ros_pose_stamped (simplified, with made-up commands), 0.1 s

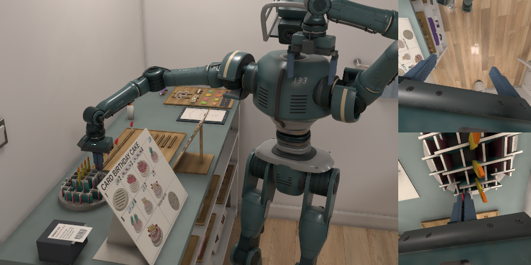R 427 -588 92, -1 -1 -100, 34 -94 0, 3. L 314 161 540, 0 0 -100, 0 100 0, 110. Base. Camera 1652 624 1001, -77 -48 -42, -53 85 -1
right_pose: {position: {x: 0.4274, y: -0.5884, z: 0.0918}, orientation: {x: 0.985, y: 0.175, z: -0.007, w: 0.004}}
right_gripper: {position: 0.0025}
left_pose: {position: {x: 0.3137, y: 0.1609, z: 0.5402}, orientation: {x: -0.001, y: 1.000, z: -0.001, w: 0.000}}
left_gripper: {position: 0.1100}
base: {forward: 0.0000, left: 0.0000, turn_left: 0.000}

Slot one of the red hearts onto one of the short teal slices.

right_pose: {position: {x: 0.4284, y: -0.5882, z: 0.0898}, orientation: {x: 0.985, y: 0.175, z: -0.007, w: 0.004}}
right_gripper: {position: 0.0000}
left_pose: {position: {x: 0.3139, y: 0.1610, z: 0.5398}, orientation: {x: -0.001, y: 1.000, z: -0.001, w: 0.000}}
